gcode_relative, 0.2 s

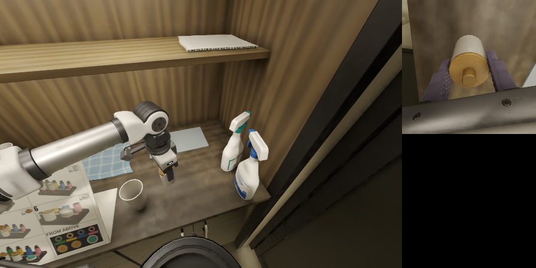R 555 59 221, 2 0 -100, 87 50 1, 48. Base. Camera 253 -13 649, 74 -12 -67, -16 -99 0

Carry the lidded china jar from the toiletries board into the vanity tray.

G91 G1 X-23.8 Y13.6 Z7.2 A0.0 B0.0 C0.0 S41.2
